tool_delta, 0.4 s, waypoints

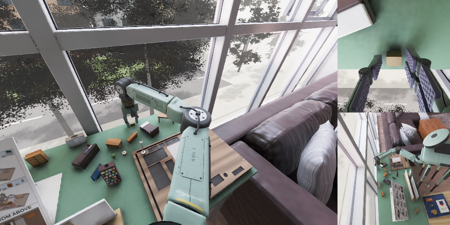R -217 501 571, -7 99 12, -87 0 -49, 42. Base. Head -4 37. Camera 531, 0 60 80, 100 0 0

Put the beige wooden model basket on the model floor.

R501500503500500500473 B500500500
